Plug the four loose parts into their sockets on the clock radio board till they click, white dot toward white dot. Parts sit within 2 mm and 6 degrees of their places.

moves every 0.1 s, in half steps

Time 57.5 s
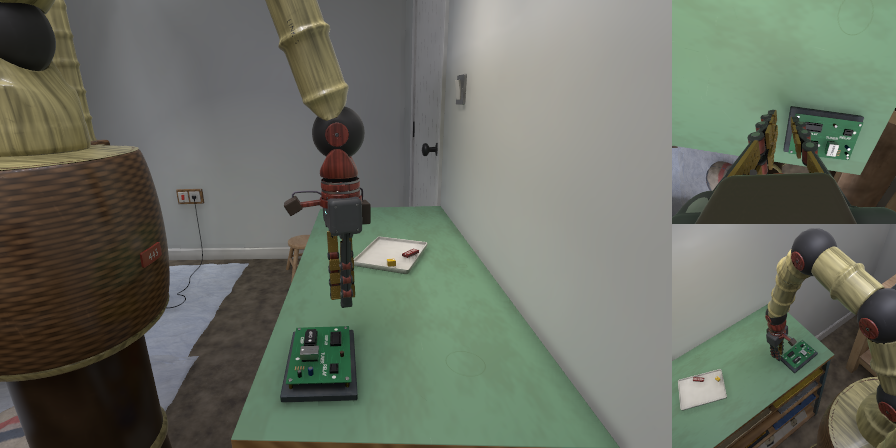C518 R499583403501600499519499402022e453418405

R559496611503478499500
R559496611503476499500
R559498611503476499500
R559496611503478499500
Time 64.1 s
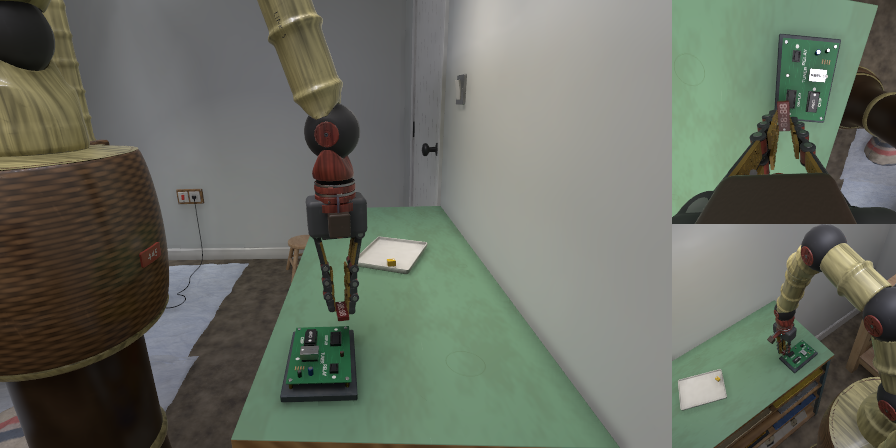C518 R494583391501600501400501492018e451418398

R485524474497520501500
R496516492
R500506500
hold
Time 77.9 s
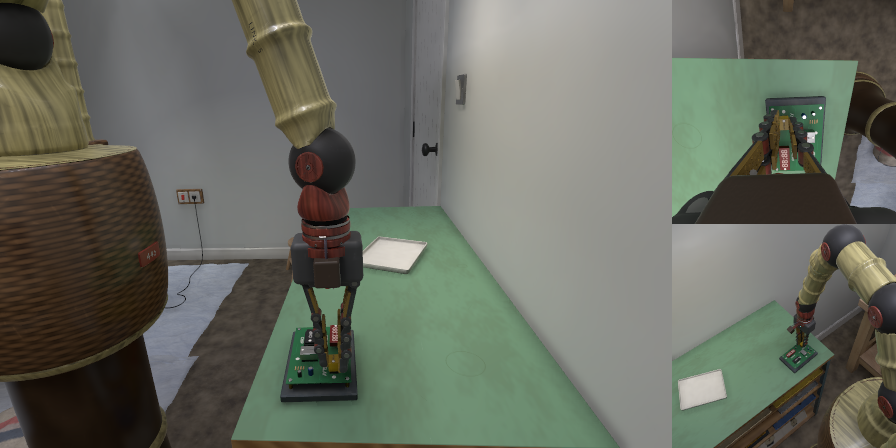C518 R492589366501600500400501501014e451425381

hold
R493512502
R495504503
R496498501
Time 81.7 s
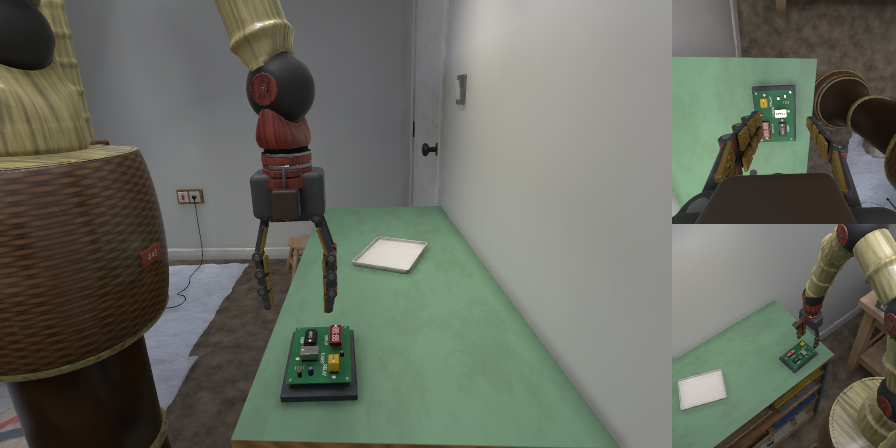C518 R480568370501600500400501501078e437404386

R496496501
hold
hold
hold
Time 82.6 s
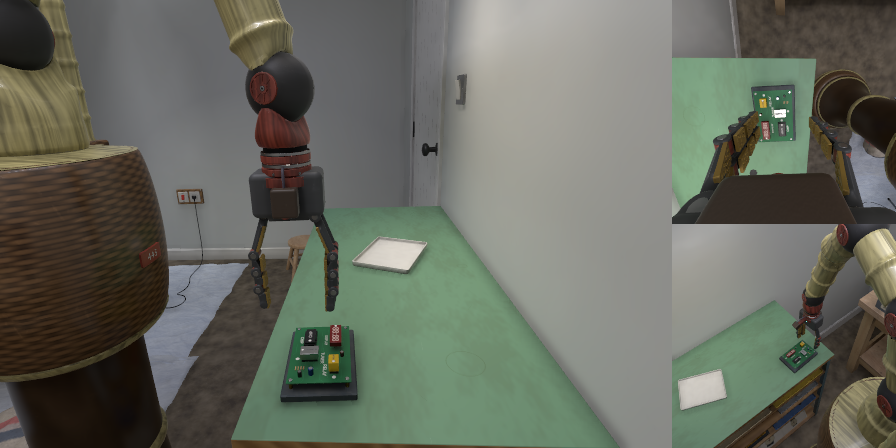C518 R480567370501600500400501502080e437404387

done
